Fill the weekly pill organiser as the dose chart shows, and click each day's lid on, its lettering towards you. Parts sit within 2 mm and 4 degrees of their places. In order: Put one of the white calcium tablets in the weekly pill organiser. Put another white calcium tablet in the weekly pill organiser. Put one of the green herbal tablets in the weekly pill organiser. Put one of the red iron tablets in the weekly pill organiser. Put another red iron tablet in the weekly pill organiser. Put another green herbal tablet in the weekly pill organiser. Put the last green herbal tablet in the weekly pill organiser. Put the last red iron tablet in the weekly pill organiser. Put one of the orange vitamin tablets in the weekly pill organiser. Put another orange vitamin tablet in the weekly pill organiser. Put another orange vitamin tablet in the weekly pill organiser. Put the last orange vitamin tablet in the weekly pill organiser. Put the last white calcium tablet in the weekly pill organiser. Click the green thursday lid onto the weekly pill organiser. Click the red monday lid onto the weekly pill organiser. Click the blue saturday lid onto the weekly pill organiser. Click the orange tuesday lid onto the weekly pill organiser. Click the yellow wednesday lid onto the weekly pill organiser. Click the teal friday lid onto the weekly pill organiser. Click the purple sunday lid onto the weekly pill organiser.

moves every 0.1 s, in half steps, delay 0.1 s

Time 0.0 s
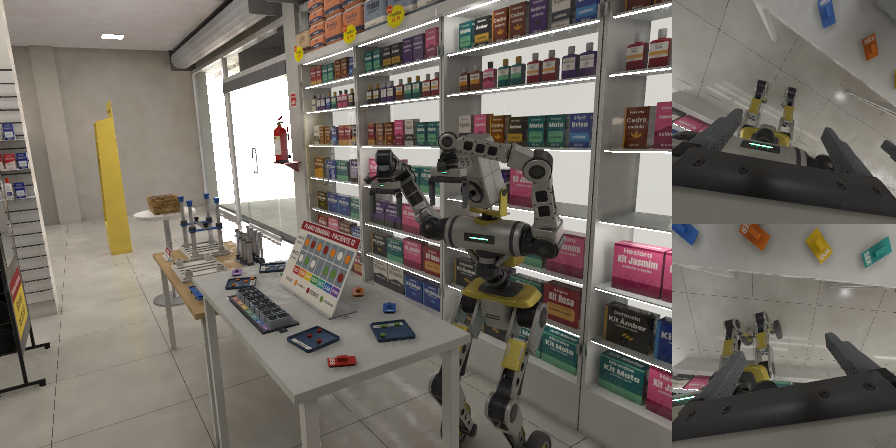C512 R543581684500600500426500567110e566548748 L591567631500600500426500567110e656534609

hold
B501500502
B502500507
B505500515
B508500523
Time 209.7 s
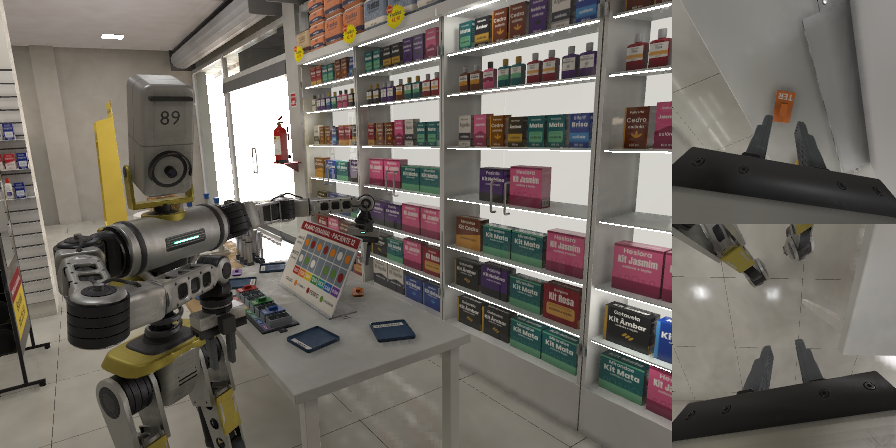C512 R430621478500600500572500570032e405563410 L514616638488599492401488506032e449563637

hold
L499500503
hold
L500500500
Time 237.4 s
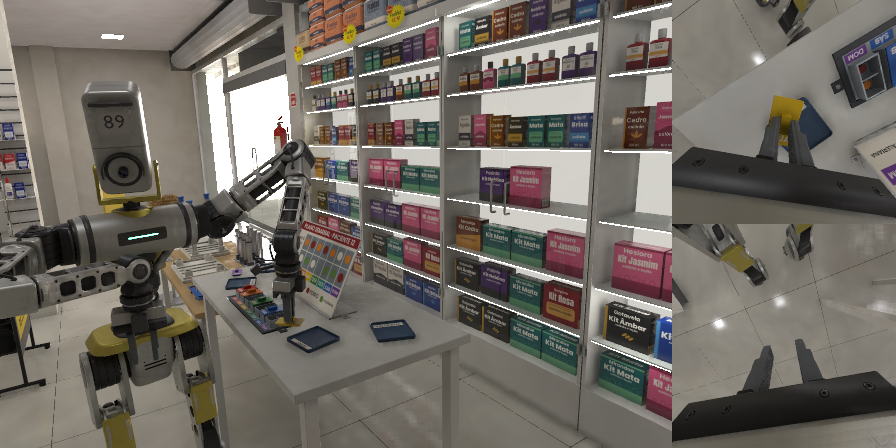C512 R384622488500600500592500540032e335563434 L460622539496600508522493597013e469516585

B458498554
B450497563
R500500500 B445496570
L499500503 B443496573
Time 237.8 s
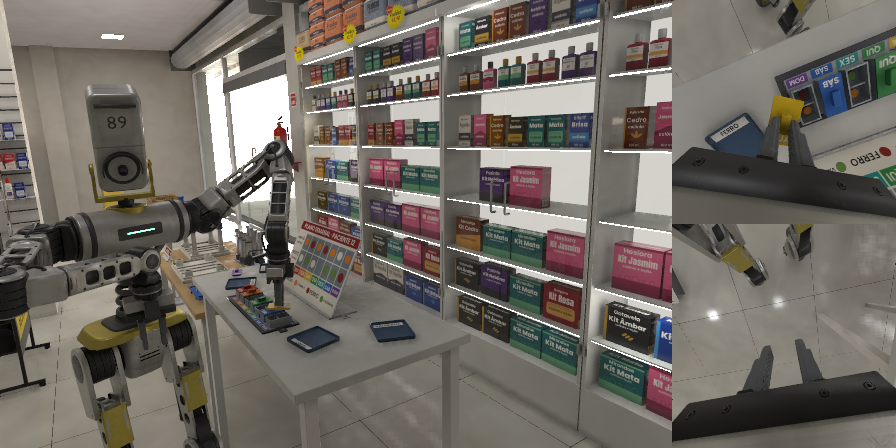C512 R381622508500600500584500555032e342563444 L448622571494600507505494600013e451516614

B443496573
R500500500 B446497569
B452497563
B459498554
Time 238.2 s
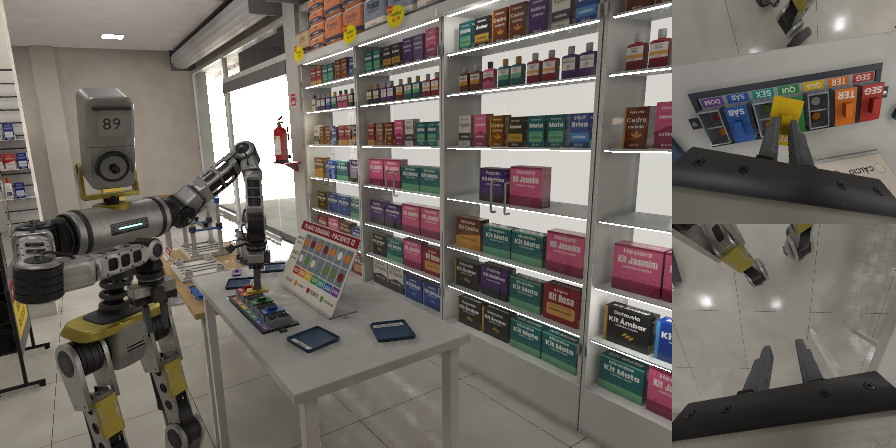C512 R373621532500600500570500571032e348563461 L424622608493600505484494598013e418516651

L501500497 B468498542
L501500497 B479499528
R501500497 L503500496 B491500513
L504500496501500502500 B503500509
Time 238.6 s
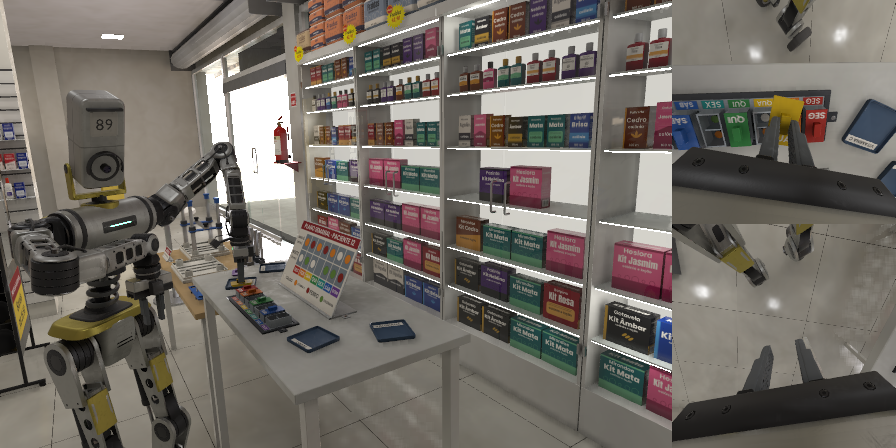C512 R366621543500600500562500579032e351563472 L409622625493600504473494596013e395516669

B514500519
B524501536
L501502502 B532502551
B538502562
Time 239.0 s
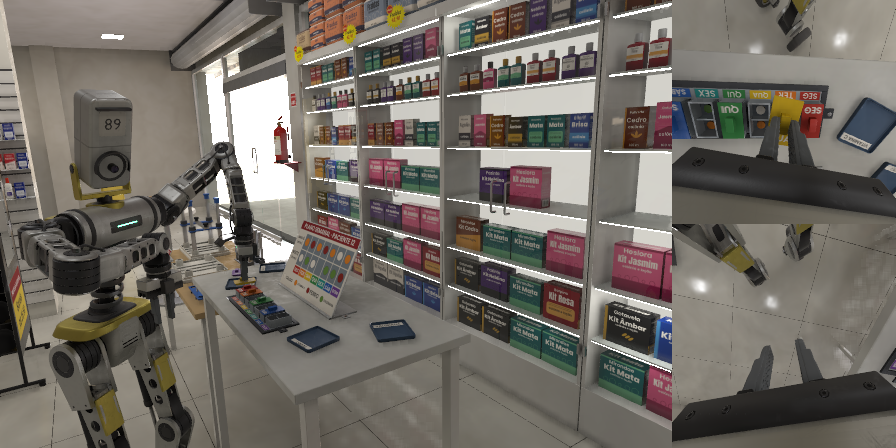C512 R376621544500600500556500583032e362563473 L413621629492600504466493594013e394516672

B542503568
B543503569
B541502565
B536502557
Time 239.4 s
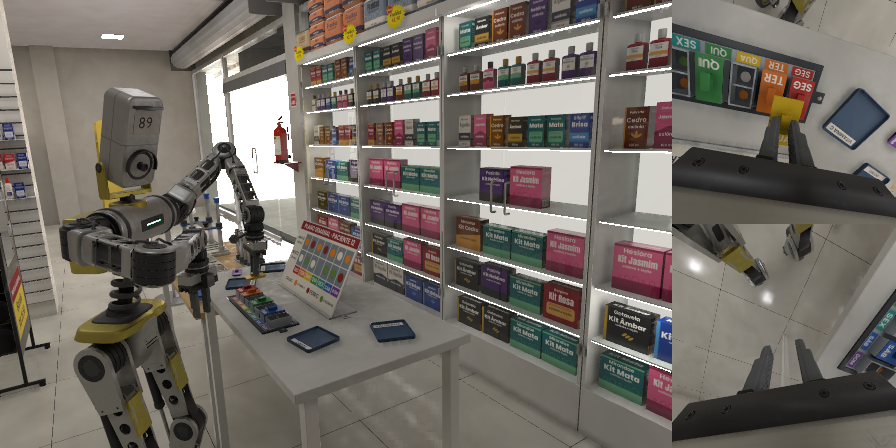C512 R400621552500600500538500593032e399563479 L419622643491600502448494585013e392516681

B528502545
B518501530
B507500514
R496500497 L499498498
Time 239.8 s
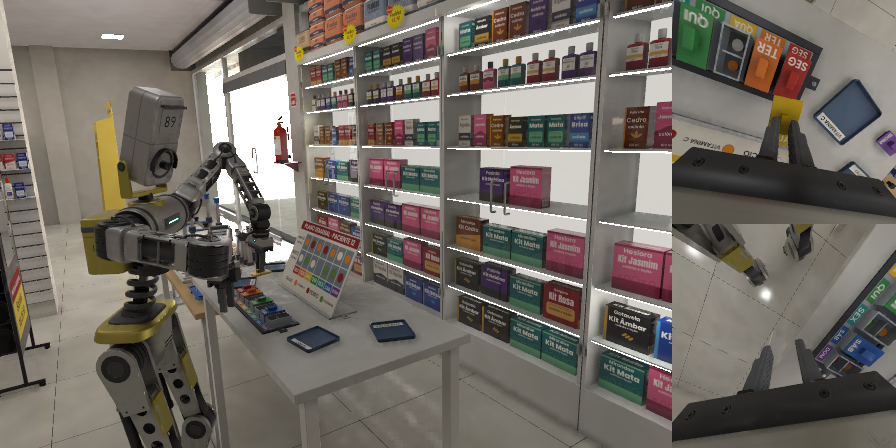C512 R414622560500600500526500596032e425563488 L422622652491600501438493578013e390516687

hold
L500500500
hold
hold
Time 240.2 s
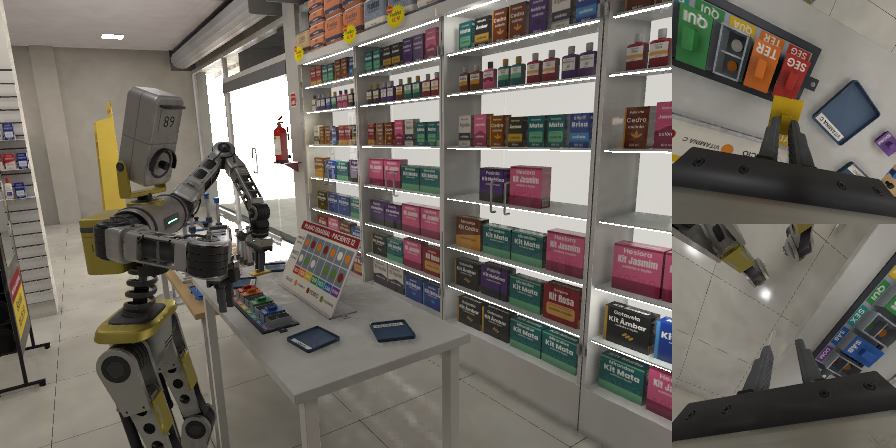C512 R413622560500600500527500596032e425563488 L421622651491600501438493578013e390516687

hold
L503498492496514500500
L504494485491530500500
L505486484486550498500
L508480489479564497500
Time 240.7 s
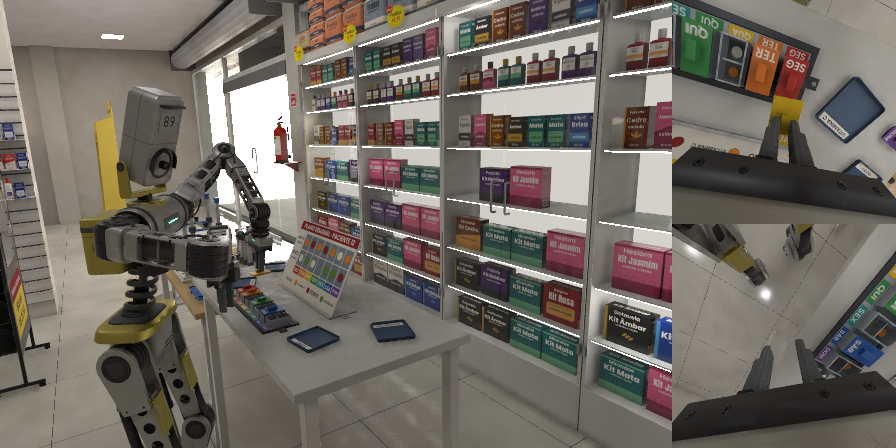C512 R413622559500600500527500596032e425563488 L421621650491600499446496584013e389517688

L508480498475572495500
L505480506473576491500
L501484511473576487500
L500488513473574482500
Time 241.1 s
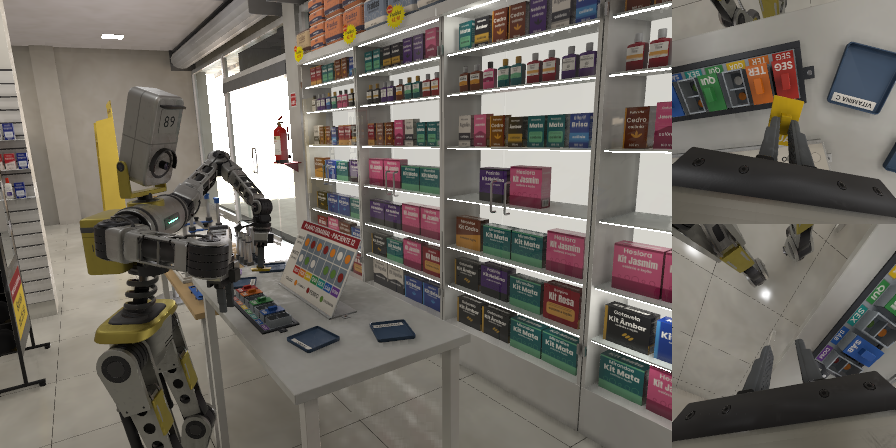C512 R413622560500600500527500596032e425563488 L423617649491599486495513599013e380526697

L499492516477574480500
L500498518481576476500
L500504513485576474500
L500508509489576474500
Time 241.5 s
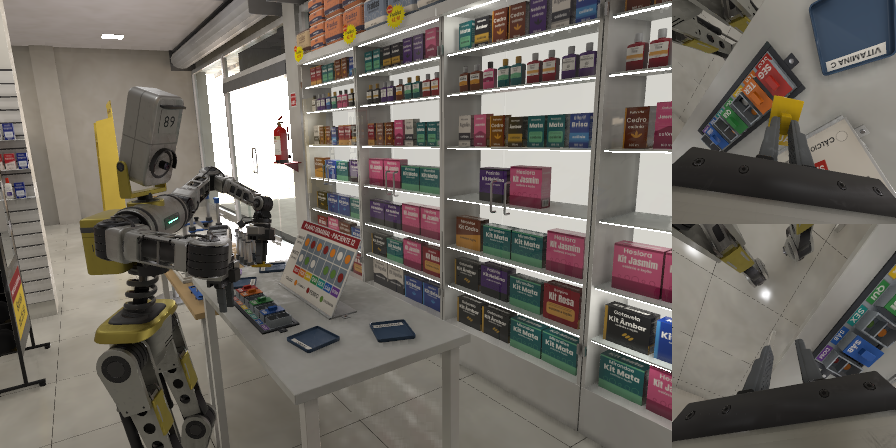C512 R413622560500600500527500596032e425563488 L423615652494596472550527583013e368542705

L502512504495576473500
L505514497501574475500e502532504
L504512491504562480500e512520501
L503512487504550485500e519486497
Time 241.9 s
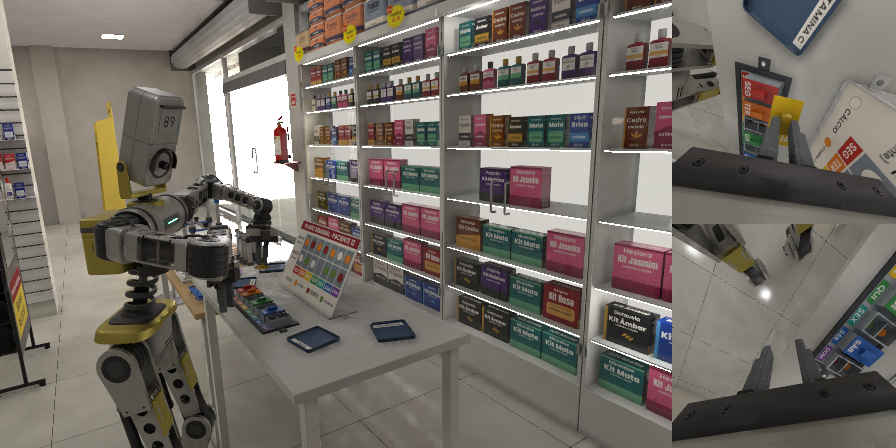C512 R413622559500600500527500596032e425563488 L424617653496595471590516541013e366550706

L504510485504544487500
L505510479506548486500
L505512466511560481500
L503514453514572479500
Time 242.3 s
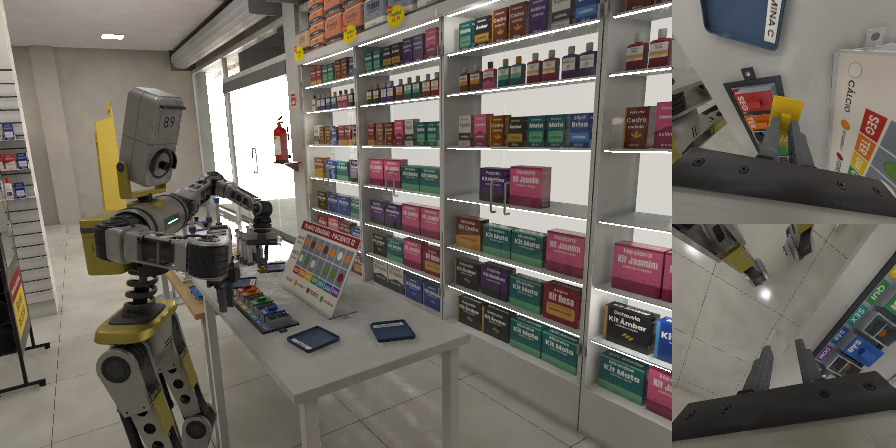C512 R413622560500600500527500596032e425563488 L424620650497597475600505507013e372543705

L499514445516576483500
L497514441519574484500
L493514437519574484500
L490514436517576485500e587472436
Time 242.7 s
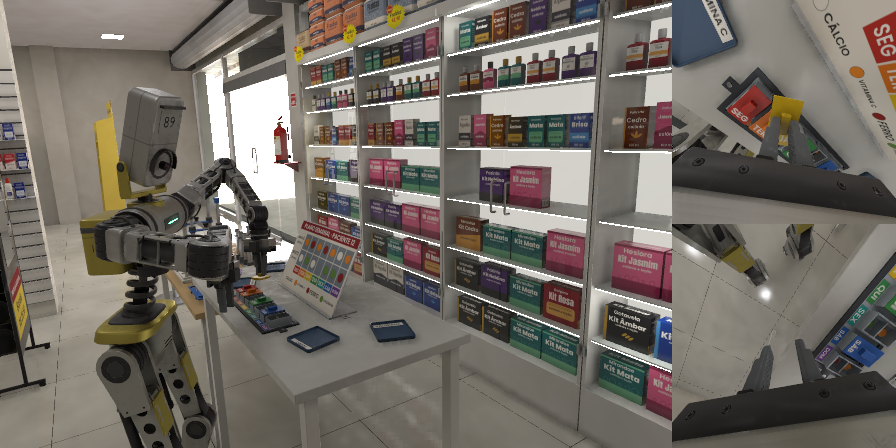C512 R413622560500600500527500596032e425563488 L424623639500599489588495453013e389530695

L490514436517574489500e586484430
L494518443513558491500
L498528456506530495500
L501532475
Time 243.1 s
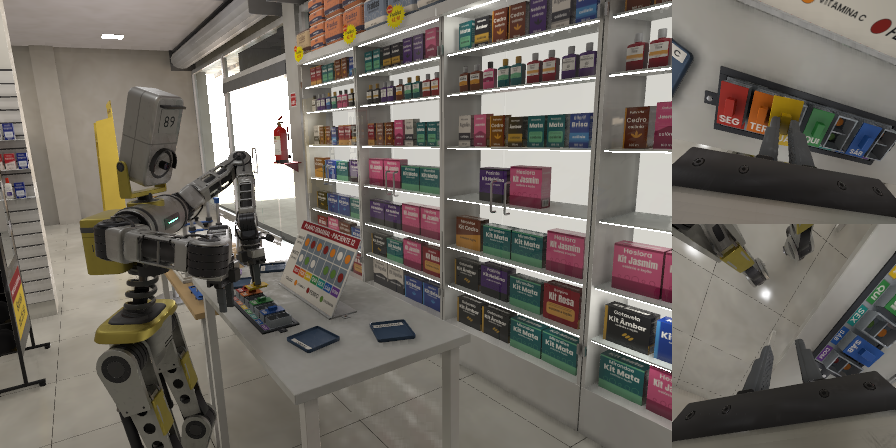C512 R413622559500600500527500596032e425563488 L422626625506600500553497415013e408525679

L502524490
L501512497
L500504500
hold
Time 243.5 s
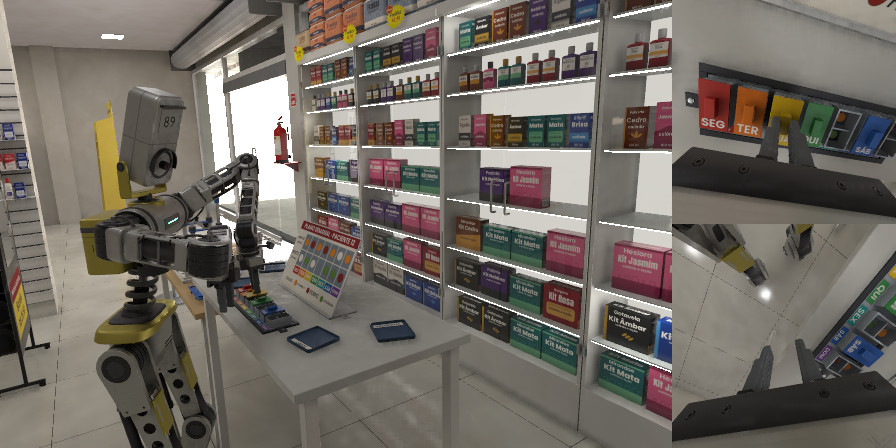C512 R413622560500600500526500596032e425563488 L422632622507600500550496413013e413528675

hold
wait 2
L500502500501500502500e501508506
L499504498e502516508
L498506501e501518511
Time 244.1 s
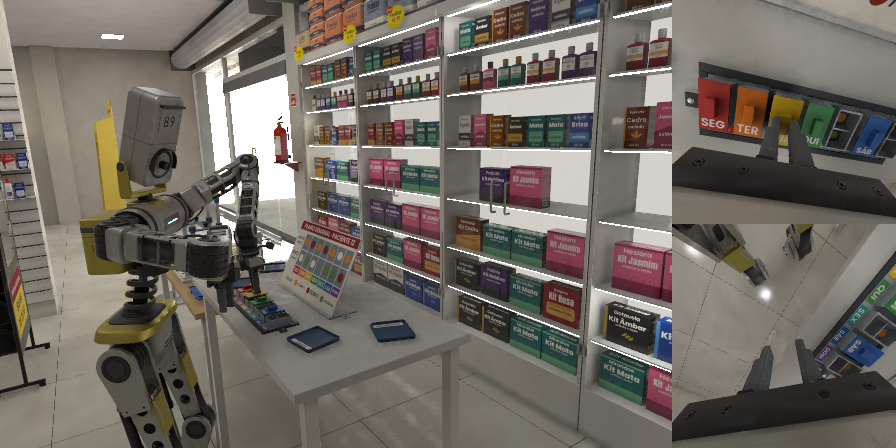C512 R413622559500600500527500596032e425563488 L422632622507600500550497413013e414529675

L500508500e502518508
L500510500e504514504
L500512500
L500512500
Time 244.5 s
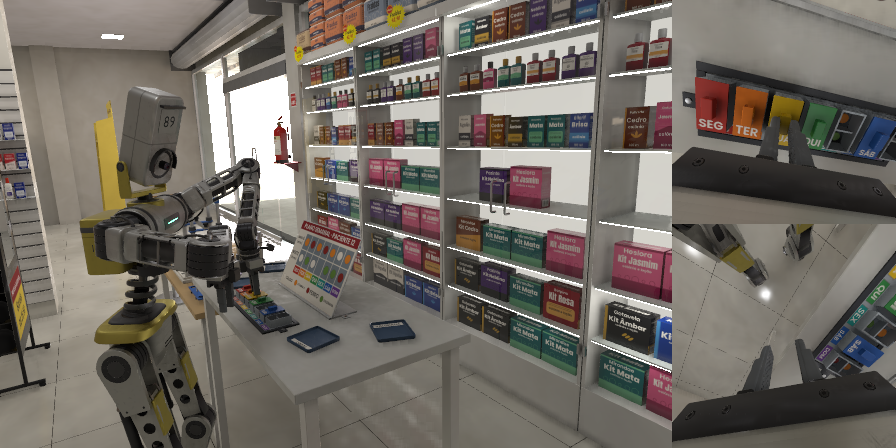C512 R413622559500600500527500596032e425563488 L422633622506600500550497413013e414532677

L498514501
L498520501
L498524501
L499524503
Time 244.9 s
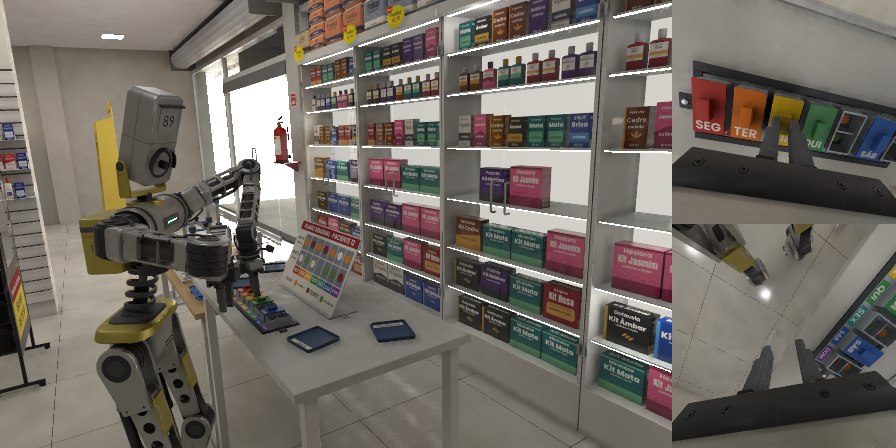C512 R413621559500600500527500596032e425563488 L422635621507600500550497413013e415533676

hold
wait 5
L499512503
L499500503
L499496503
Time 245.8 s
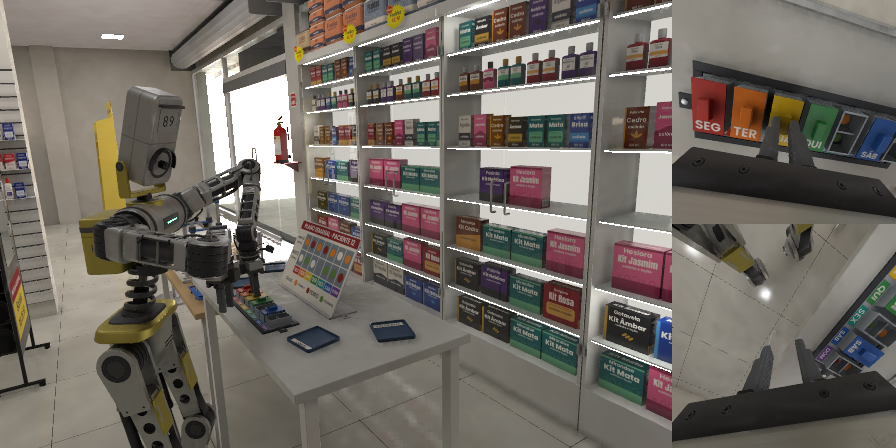C512 R413622559500600500527500596032e425563488 L422635621507600500550497413013e415533676

L500494500
hold
hold
hold
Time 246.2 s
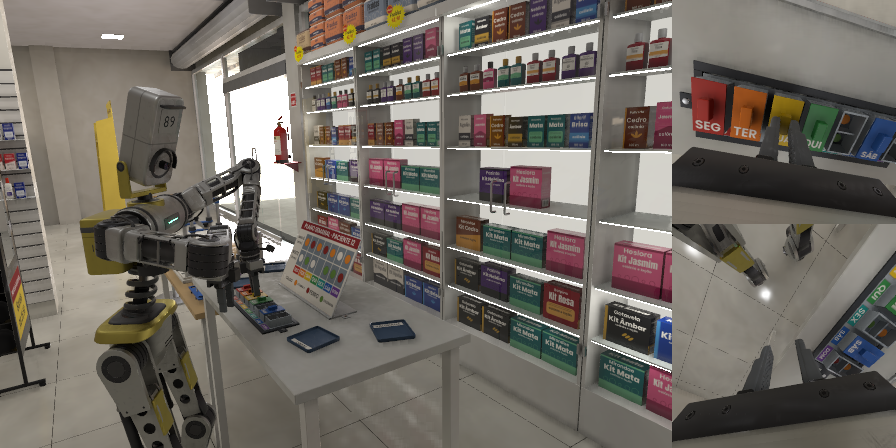C512 R413621559500600500527500596032e425563488 L422634622506600500550497413013e415533676

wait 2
L498504501
L498508501
hold
L499504503500500500519
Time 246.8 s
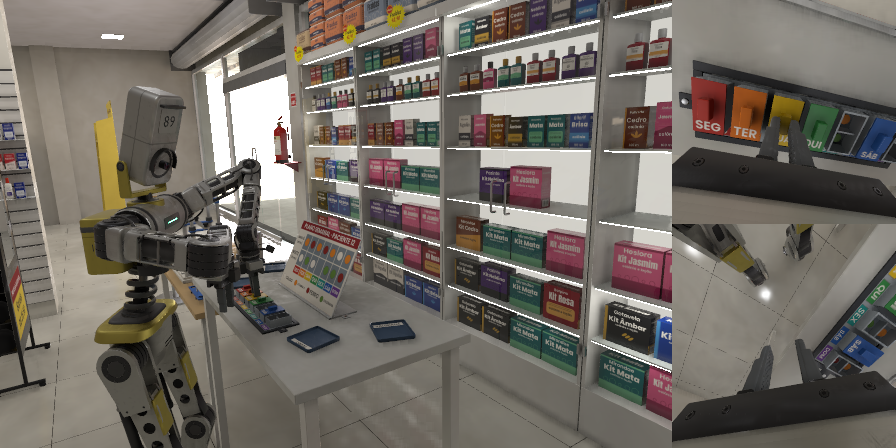C512 R413621559500600500527500596032e425563488 L422635621507600500550497413013e415533676

hold
hold
hold
L499498498
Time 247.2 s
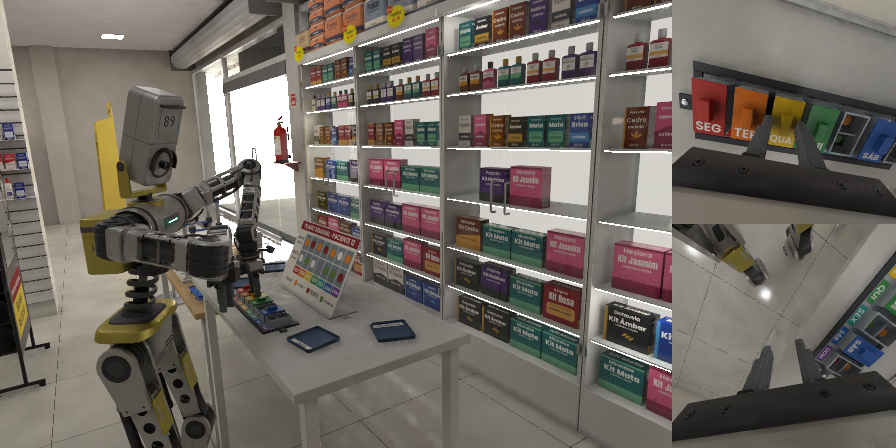C512 R413622560500600500527500596032e425563488 L422635622507600501550497413032e415533676

L499484498
L499470498
L498466501
L498472501
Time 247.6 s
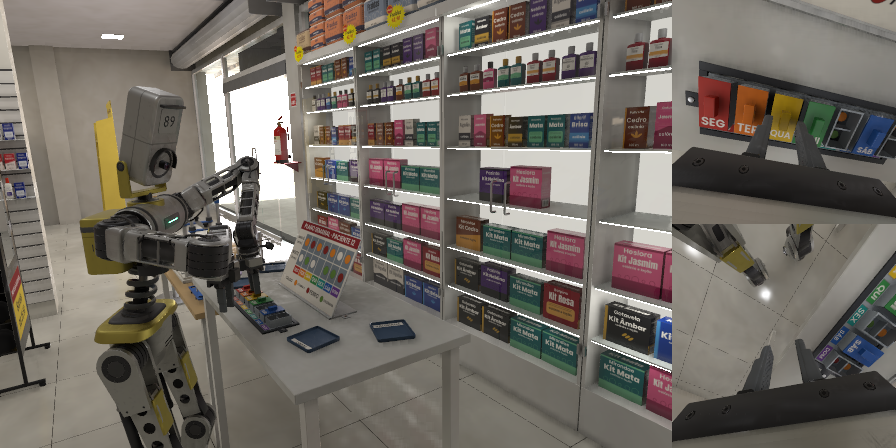C512 R413622559500600500527500596032e425563488 L422631622507600500550497413032e413531677

L497484499
hold
hold
hold
hold
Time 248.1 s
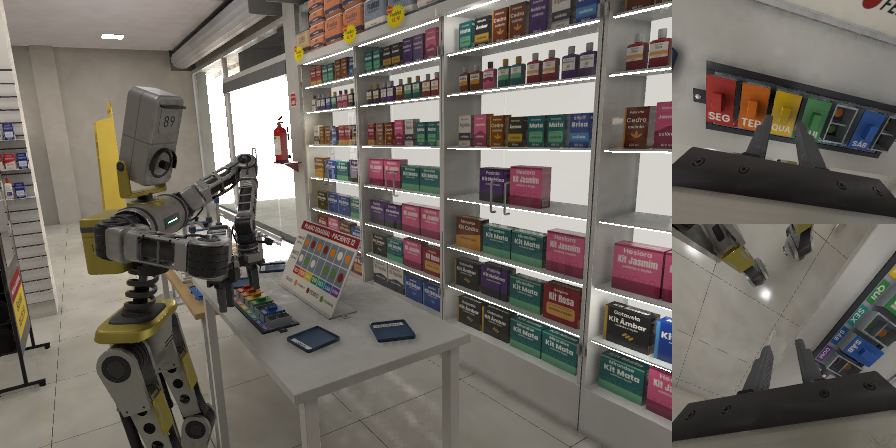C512 R413622560500600500527500596032e425563488 L421628622507600500550497413032e411528678

L503500501
hold
L503500501
hold
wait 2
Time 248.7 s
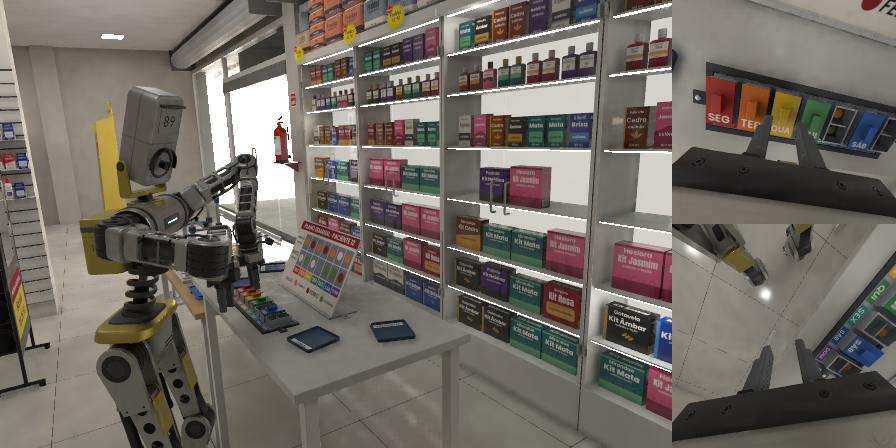C512 R413622559500600500527500596032e425563488 L422628622507600500550497413032e411528678

R515490481500494500500 L502494526499494503500
R534476461500488500500 L506484555500486504500
R548464444500476500500 L510470587503474505500e414504575
R558460433500466500500 L513458605504464507500e395514580
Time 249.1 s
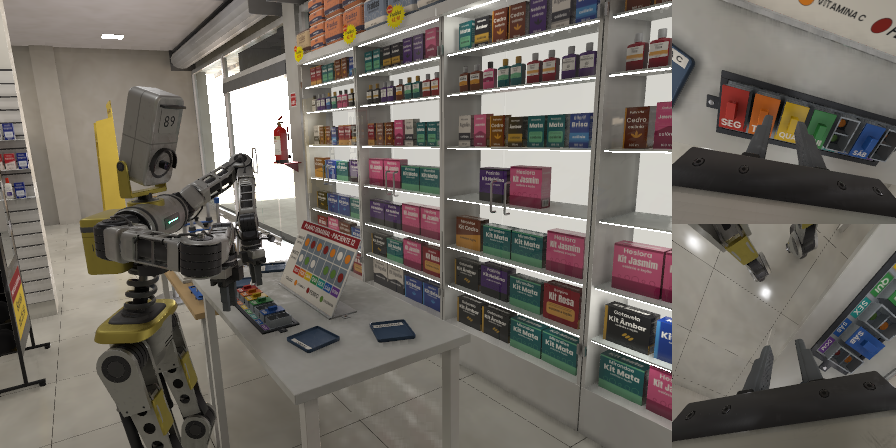C512 R418618554500600500520500598032e423561483 L423625630505600501556498417032e406528683

R563456426500460500500 L516450615503458510500e388522572
R563456426500458500500 L517446617505456511500e399530558
R563456426500458500500 L515446618507456510500
R562456428498462501500 L515448618508454507500
